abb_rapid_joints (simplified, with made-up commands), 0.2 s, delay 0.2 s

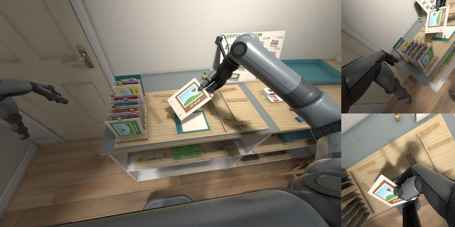R joints 34 65 -21 111 90 -92 108, 545 -209 190, -20 80 -56, 38 -47 -80, 0, tips 17 39 123, 24 54 125, 6 55 124, -13 42 57. L joints 67 146 -64 136 -48 46 164, 372 294 307, 0 0 -100, -94 34 0, 96, tips 17 13 122, 29 -106 123, 6 -107 125, -18 -107 121. Torso joints 676. Base. Head -8 52. Camera 125 -11 574, 61 -9 -79, -14 -99 0
T_ROB_R: MoveAbsJ [34.3,65.0,-20.6,110.8,90.5,-91.8,107.8], v10, fine, tool0;
T_ROB_R: g_MoveTo 0.0;
T_ROB_R: Set_thumb [16.6,38.9,122.7];
T_ROB_R: Set_index [24.1,54.3,124.7];
T_ROB_R: Set_middle [5.6,54.5,124.2];
T_ROB_R: Set_ring [-13.5,42.1,56.9];
T_ROB_L: MoveAbsJ [66.8,145.7,-64.3,136.4,-48.3,45.9,163.6], v10, fine, tool0;
T_ROB_L: g_MoveTo 96.0;
T_ROB_L: Set_thumb [16.9,12.7,121.9];
T_ROB_L: Set_index [29.1,-106.0,123.5];
T_ROB_L: Set_middle [5.6,-107.0,124.6];
T_ROB_L: Set_ring [-18.0,-107.0,121.0];
Set_torso [675.8];
Set_base [0.0,0.0,0.0];
Set_head [-7.9,51.9];

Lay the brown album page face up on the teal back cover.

T_ROB_R: MoveAbsJ [19.1,68.5,-12.0,111.5,99.3,-87.0,112.8], v400, fine, tool0;
T_ROB_R: Set_thumb [20.1,64.2,111.4];
T_ROB_R: Set_index [23.1,39.2,117.9];
T_ROB_R: Set_middle [5.6,42.8,118.0];
T_ROB_R: Set_ring [-13.2,41.4,57.3];
T_ROB_L: MoveAbsJ [66.8,145.7,-64.2,136.3,-48.4,45.9,163.7], v10, fine, tool0;
T_ROB_L: Set_thumb [16.8,12.6,122.0];
T_ROB_L: Set_middle [5.6,-106.9,124.6];
